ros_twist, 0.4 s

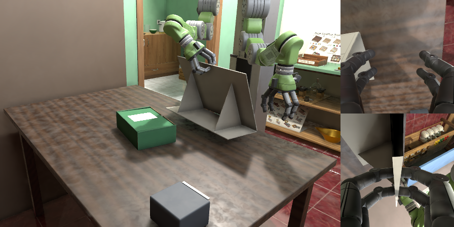R 388 296 289, -49 48 -72, -86 -17 47, 0, tips 18 -10 129, 18 4 129, -18 4 129, -18 -10 129. L 282 601 181, 0 0 -100, 0 100 0, 76, tips 19 46 146, 18 -46 146, -18 -46 146, -18 46 147. Base. Camera 1103 1304 544, -43 -83 -35, -89 45 2

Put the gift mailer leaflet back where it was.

right_twist: {linear: {x: -0.018, y: 0.029, z: -0.078}, angular: {x: 0.01, y: 0.00, z: 0.07}}
right_gripper: {position: 0.000}
right_thumb: {thumb_x: 0.000, thumb_y: 0.000, thumb_z: 0.000}
right_index: {index_x: 0.000, index_y: 0.000, index_z: 0.000}
right_middle: {middle_x: 0.000, middle_y: 0.000, middle_z: 0.000}
right_ring: {ring_x: 0.000, ring_y: 0.000, ring_z: 0.000}
left_twist: {linear: {x: 0.000, y: 0.000, z: 0.000}, angular: {x: 0.00, y: 0.00, z: 0.00}}
left_gripper: {position: 0.076}
left_thumb: {thumb_x: 0.000, thumb_y: 0.000, thumb_z: 0.000}
left_index: {index_x: 0.000, index_y: 0.000, index_z: 0.000}
left_middle: {middle_x: 0.000, middle_y: 0.000, middle_z: 0.000}
left_ring: {ring_x: 0.000, ring_y: 0.000, ring_z: 0.000}
cmd_vel: {linear: {x: 0.000, y: 0.000}, angular: {z: 0.000}}
